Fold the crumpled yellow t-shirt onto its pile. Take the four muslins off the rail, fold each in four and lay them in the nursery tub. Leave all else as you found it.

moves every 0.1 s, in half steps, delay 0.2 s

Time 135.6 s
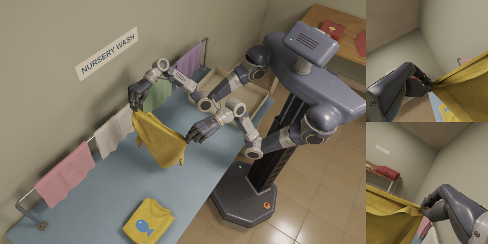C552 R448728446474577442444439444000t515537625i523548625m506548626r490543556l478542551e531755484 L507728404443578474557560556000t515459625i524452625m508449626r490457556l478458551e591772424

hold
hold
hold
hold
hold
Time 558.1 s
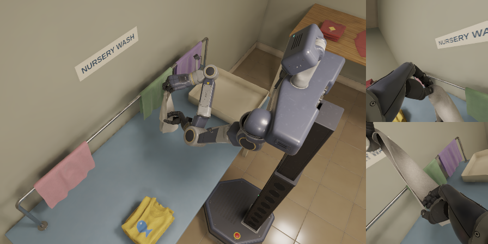C552 R480785477406531516517500599005t515535624i524556625m506555625r490540566l478539560e600762443 L481731482445581518581547536000t515465625i524451625m508451626r490457556l478458551e518751425

Rt500504500i500495500m500495500
Rt500504500i500494499m500495500
Rt500506500m500495500
Rt500504499i499497499m500498499
Rt500511497i498494498m499493497r500500499l500500499
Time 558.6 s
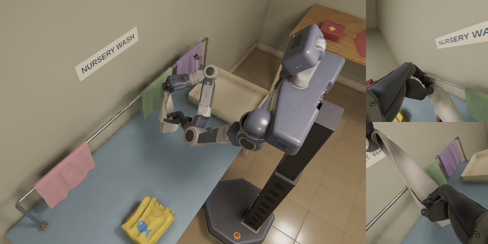C552 R480785477406531516517500599000t515536626i525550626m507551627r490540566l478539560e600762443 L481731482445581518581547536000t515465625i524451625m508451626r490457556l478458551e518751425

Rt501518494i497491497m498490495r500500497l501500497
Rt502523492i496490496m498488494
Rr500500497l501501497
Ri497490496r500500497l501500497
Rr500500497l500500498
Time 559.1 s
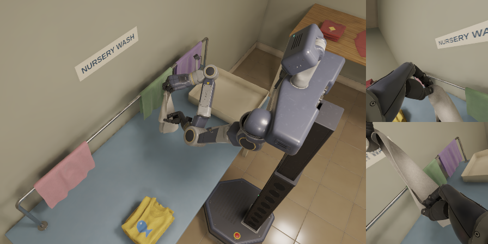C552 R480785477406531516517500599000t515537626i523549625m505548626r490540563l479539557e600762443 L481731482445581518581547536000t515465625i524451625m508451626r490457556l478458551e518751425

Rr500500497l500500498
Rr500500497l500500498
Rl500501498
Rr500501498l500501498
Rl500501498
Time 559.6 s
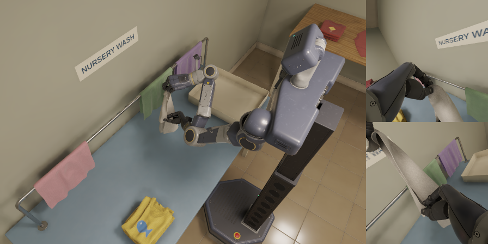C552 R480785477406531516517500599000t516537626i525548625m504547626r490540558l479540553e600762443 L481731482445581518581547536000t515465625i524451625m508451626r490457556l478458551e518751425

Rr500501498
R508498499r499501499l500501499
R531490498501496496500r499501499 L502498502500504500500
R555482496503492490500r500502499 L499498504498510500500e508510497
R567478497504490488500 L500496502496512501500
R567476499504490488500r500501499 L502498502496510501500e509512495
R562476503504490488500 L497500504496510499500
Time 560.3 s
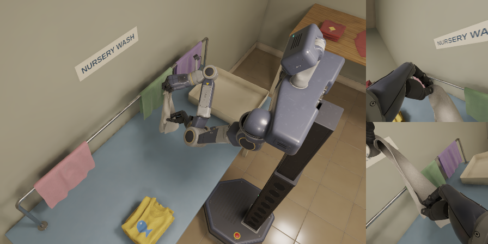C552 R488782476407535513513498599000t516537626i525548625m504547626r490542556l478542551e611765442 L480731483446582519582547531000t515465625i524451625m508451626r490457556l478458551e519753424

R557478508502490488500 L497498504496510499500
R553480511502490488500 L498498502496510499500
R551478513504492488500 L500498502496512499500
R548476519504492488500 L500498500496512501500
R541478524504490488500 L502498500496510501500
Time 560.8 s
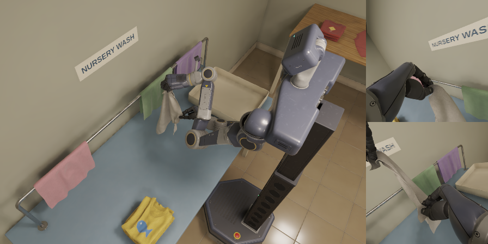C552 R504777478411545505502494600000t516537626i525548625m504547626r490543556l478542551e627769443 L479730484448583521585548521000t515465625i524451625m508451626r490457556l478458551e520754422

R535478527506488489500 L504498501496512499500
R530476532508486489500 L504500501494516501500
R527476536510484489500 L504500501494518503500
R527476538512484488500e510520542 L506498503494520503500
R529476540512484488500 L507498505492520503500
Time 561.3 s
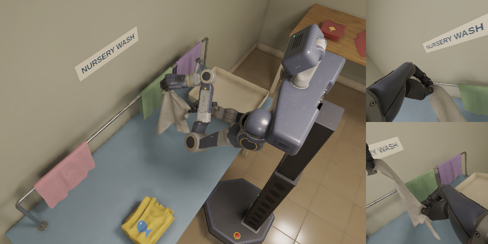C552 R514771485416555497490489599000t516538625i525548625m504547626r490543556l478542551e633771448 L479731484450584523587550507000t515465625i524451625m508451626r490457556l478458551e519756418

R528476542512482488500 L509500505492520503500
R528476542512482488500 L511502508494520503500
R530476543514482488500 L513500510494520503500
R530476545514482490500 L515500508492520503500
R528476544512482489500t501521492 L517500510492522503500
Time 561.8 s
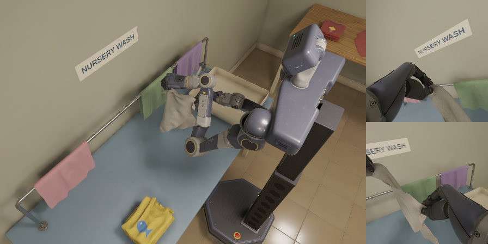C552 R521764496424565491472480594000t516538625i525548625m504547626r490543556l478542551e635777464 L481731486453584527585552487000t515465625i524451625m508451626r490457556l478458551e519757414

R528476546512482488500 L517500510494522503500
R530474549514482488500 L517502510494520503500
R529474551512482488500 L518502513492520503500
R526476548512484489500 L519500511492520503500
R516486528507490495500 L511498506496512501500
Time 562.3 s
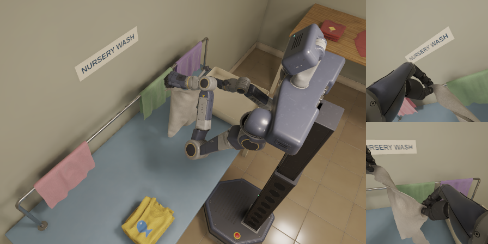C552 R529758510434574487454473585000t516538625i525548625m504547626r490543556l478542551e635779488 L485732489456585529578552466000t515465625i524451625m508451626r490457556l478458551e519758411

R507496507502496498500
R503498496
hold
hold
hold
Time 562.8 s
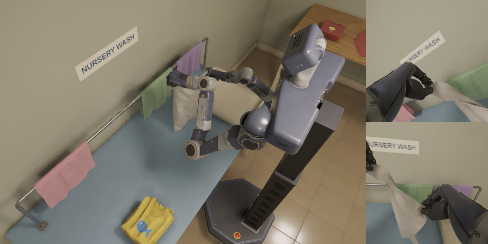C552 R531756515438577486447472580000t516538625i525548625m504547626r490543556l478542551e635778495 L487732491458585530575552459000t515465625i524451625m508451626r490457556l478458551e519758411

hold
R502500498
R503500496
hold
hold
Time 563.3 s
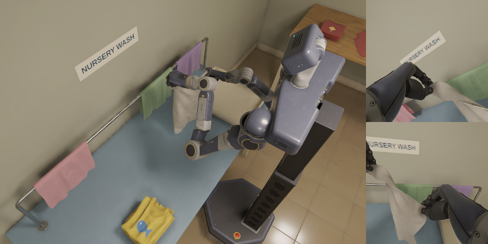C552 R531756515438577486447472580000t516538625i525548625m504547626r490543556l478542551e635778495 L487732491458585530575552459000t515465625i524451625m508451626r490457556l478458551e519758411

hold
hold
hold
hold
hold
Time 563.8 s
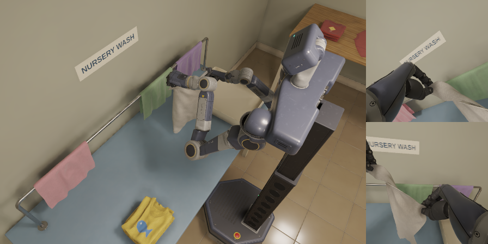C552 R531756515438577486447472580000t516538625i525548625m504547626r490543556l478542551e635778494 L487732491458585530575552459000t515465625i524451625m508451626r490457556l478458551e519758411

hold
hold
hold
hold
hold
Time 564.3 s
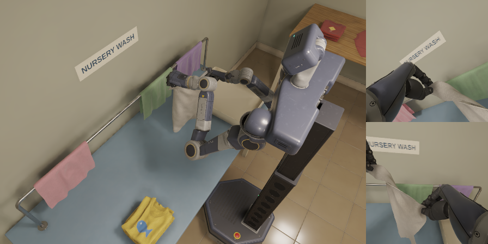C552 R531756515438577486447472580000t516538625i525548625m504547626r490543556l478542551e635778494 L487732491458585530575552459000t515465625i524451625m508451626r490457556l478458551e519758411

hold
hold
R506494499506492501500 L510506487497496495500
R508490499514482500500 L519512476495490491500
R510488499516480500500 L522512475495488489500
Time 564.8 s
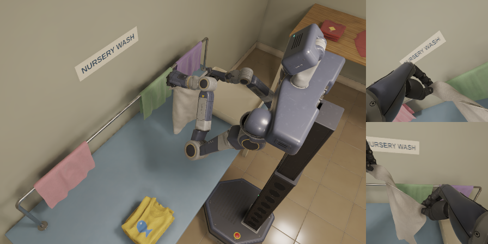C552 R531756515438577486447471580000t516538625i525548625m504547626r490543556l478542551e636778494 L487732490458586529576551459000t515465625i524451625m508451626r490457556l478458551e519758411

R512488502516480500500 L522512475493490489500e497496506
R510488501516478500500 L520514474493490489500
R508486499514478500500 L520514474493488489500
R508488499514480500500 L520514474493490489500
R510488501516480500500 L520512474493490491500
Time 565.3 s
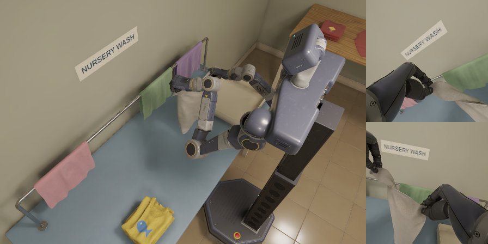C552 R534752515441579486432460562000t515538625i525548625m504547626r490543556l478542551e639776499 L492736483464591521584541465000t515465625i524451625m508451626r490457556l478458551e520758413

R510488499516480500500e522484543 L520512474493488489500
R510488499514480500500e522480545 L520512474495488489500
R510488499514480500500e519480541 L519512476495490491500e530518520
R508488499514480500500 L519510476495492491500e577540545
R508488499514480500500 L520514474493490489500e603546557
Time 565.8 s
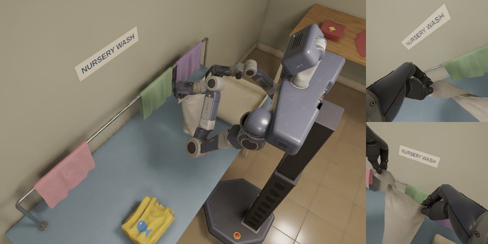C552 R536749516444581487422453542000t515538625i525548625m504547626r490543556l478542551e644772509 L497740476472595513591531473000t515465625i524451625m508451626r490457556l478458551e523760416

R510488501516480502500 L520516472493488489500e602534552
R510488501516480502500 L518516472493488491500e589520543
R510486499514480500500 L516516472493488491500e576510533
R506490499510486499500 L511512479495492493500e548504521
R502496498
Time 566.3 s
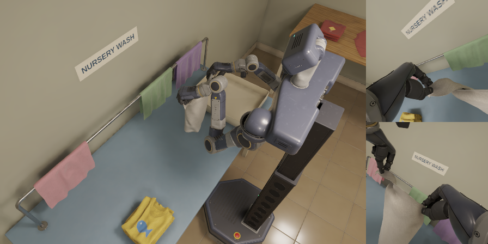C552 R538746516446583488417448519000t515538625i525548625m504547626r490543556l478542551e649765520 L503744470481598505596520480000t515465625i524451625m508451626r490457556l478458551e549768429

hold
hold
L499498496
hold
hold
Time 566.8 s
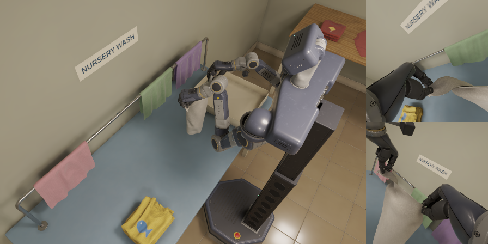C552 R538746516447584488416448513000t515538625i525548625m504547626r490543556l478542551e649764521 L504746468483598503597517482000t515465625i524451625m508451626r490457556l478458551e551768430

hold
hold
hold
hold
hold
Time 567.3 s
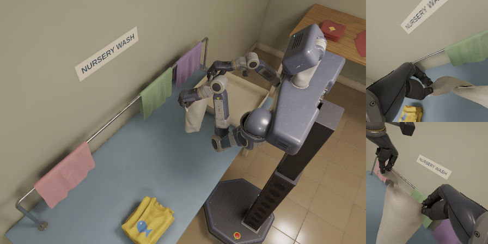C552 R538746516446584488416448513000t515538625i525548625m504547626r490543556l478542551e649764521 L504745468483598503597518482000t515465625i524451625m508451626r490457556l478458551e551768430

hold
hold
hold
hold
R492492499510498497500 L497504494508502501500
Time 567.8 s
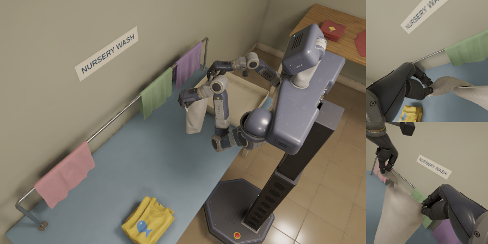C552 R538746516446584488416448513000t515538625i525548625m504547626r490543556l478542551e649764521 L504745468483598503597517482000t515465625i524451625m508451626r490457556l478458551e551768430

R482484500521494495500 L493510491516504500500
R478480499525492493500 L491514491518506500500
R476478497525494493500 L491514493518506500500
R476478497525494493500 L495516493520506501500
R477480495525494493500 L495516493520506501500
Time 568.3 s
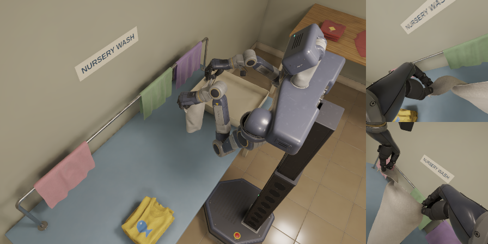C552 R534742516451587500413451500000t515538625i525548625m504547626r490543556l478542551e642757533 L503748468483597515596520481000t515465625i524451625m508451626r490457556l478458551e554772423

R477480495525494493500 L497518495520506499500
R477480495525492493500 L496518497520506499500
R475482494523492493500 L496520497520506501500
R475484492523494493500 L496520497520506501500
R475482490525494495500e456452526 L496522497518504499500
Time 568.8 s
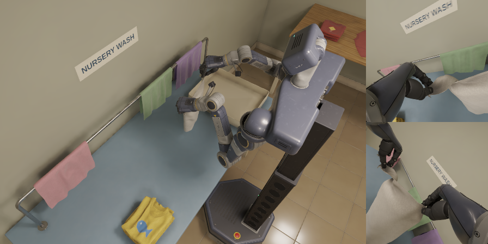C552 R527737516456588518410459483000t515538625i525548625m504547626r490543556l478542551e630744544 L501754468485593534595523479000t515465625i524451625m508451626r490457556l478458551e561777410

R475482490527494498500 L498522498518504499500
R473484490527496498500 L500524500520506499500
R473486488527496498500 L500526502521504497500
R473486488526496500500 L501528504519504497500
R473486488526496500500 L503528505519506497500
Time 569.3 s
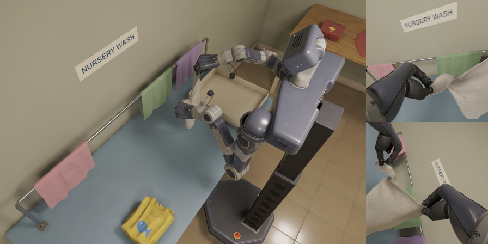C552 R519733515458583537410468470000t515538625i525548625m504547626r490543556l478542551e617733549 L501760469488585551594525479000t515465625i524451625m508451626r490457556l478458551e569779397

R472486486527496498500 L503528506519506497500
R470488486527496498500 L503530508518504499500
R470488486526496500500 L505532509518504499500
R474488486524496499500 L505530509519504497500
R485492490514496498500 L503518505
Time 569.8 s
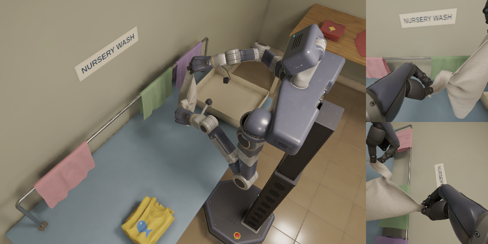C552 R510729513458572556411479460000t515538625i525548625m504547626r490543556l478542551e605724549 L501768473493576565594526479000t515465625i524451625m508451626r490457556l478458551e577778386

L502506500504500501500
hold
L504500499
hold
hold
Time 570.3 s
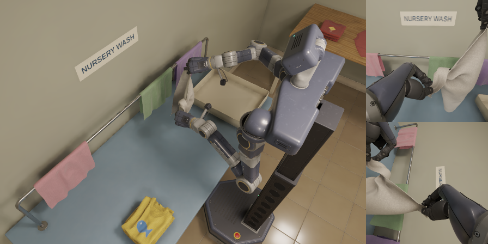C552 R508728512457568559411482457000t515538625i525548625m504547626r490543556l478542551e602722548 L502770473494572569594527480000t515465625i524451625m508451626r490457556l478458551e579778383

hold
hold
hold
hold
hold
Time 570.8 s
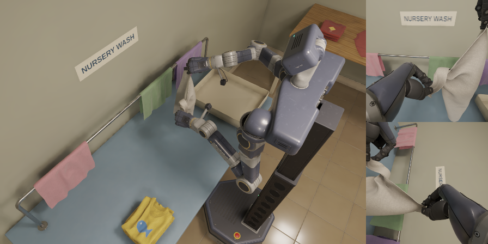C552 R508728512457568559411482457000t515538625i525548625m504547626r490543556l478542551e602722549 L502771473495572569594527480000t515465625i524451625m508451626r490457556l478458551e579778383

hold
hold
hold
Lm497510494
Lt501488496i500499500m498500498r499501502l500501501
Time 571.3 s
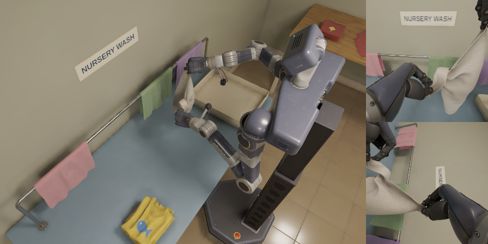C552 R508728512457568559411482457000t515538625i525548625m504547626r490543556l478542551e602722549 L502771473494572569594527480000t515465625i524451625m508451626r490457556l478458551e579778383

Lt500509499i502480502m499483500r500501503l500501502
Lt499523500i500471501m499474500r500502508l501502507
Lt499527500i500474500m499474500r500501505
Lt500517499i498483498m499482499
Lt500506499m499491499r500500502l500500502
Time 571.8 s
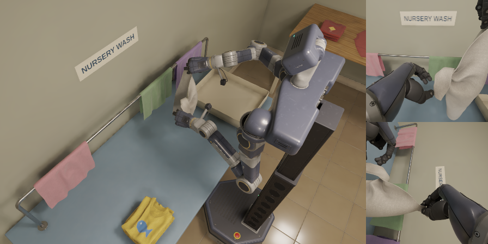C552 R508728512457568559411482457000t515539625i525548625m504547626r490543556l478542551e602722549 L502771473494572569594527480043t515483625i525425627m507426626r490459563l479460557e579778383

hold
Li500499500r500500502
Lr500500502l500501501
hold
hold
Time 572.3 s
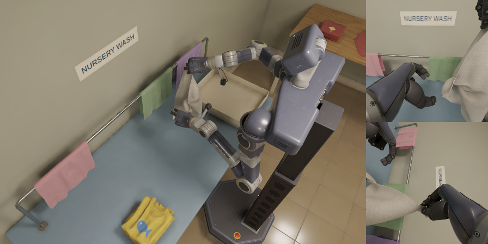C552 R508728512457568559412482457000t515539625i525548625m504547626r490543556l478542551e602722549 L502771473494572569594527480057t515489624i523417625m506417625r490459565l478461559e579778383

hold
hold
hold
hold
hold
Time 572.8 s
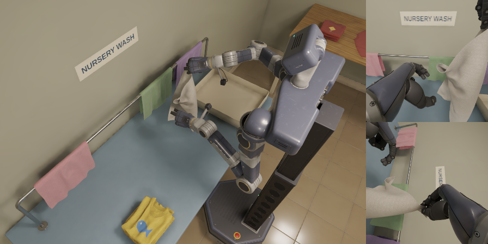C552 R508728512457568559412482457000t515539625i525548625m504547626r490543556l478542551e602722549 L502771473494572569594527480057t515489624i523417625m506417625r490460566l478461560e579778383

hold
L506508483509496495500
L511520467518492488500
L514524459520492487500
L514524459520492489500
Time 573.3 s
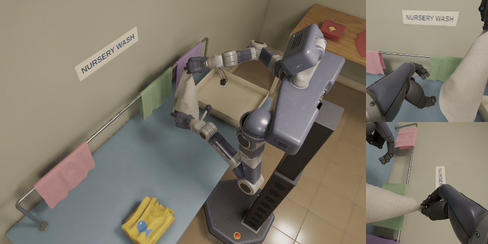C552 R508728512457568559412482457000t515539625i525548625m504547626r490543556l478542551e602722549 L503773470495568573596524484057t515489624i523417625m506417625r490460566l478461560e583776378

L513524461520490489500
R500500500 L511522465518490488500
L507514479511494493500
L503504492
hold
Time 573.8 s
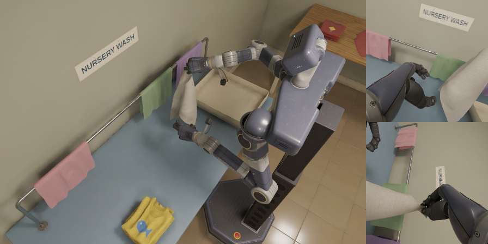C552 R508728512457568559412482457000t515539625i525548625m504547626r490543556l478542551e602722549 L505778461495555583599516495057t515489624i523417625m506417625r490460566l478461560e593770368

hold
hold
hold
hold
hold
